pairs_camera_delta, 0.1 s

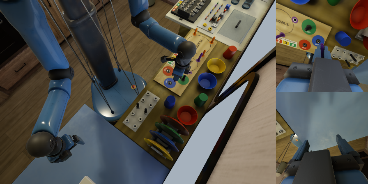R -288 250 696, 3 40 91, -75 62 -24, 94. L 209 -81 870, 3 41 91, -43 83 -36, 12. Base. Camera 1671, -3 -40 -91

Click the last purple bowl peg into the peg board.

R: position x=+0 y=+0 z=+0 | L: position x=+42 y=-29 z=+17 rotation rx=+0.6 ry=+1.3 rz=+2.7 grip=-12 | base forward=+0 left=+0 turn_left=+0.0
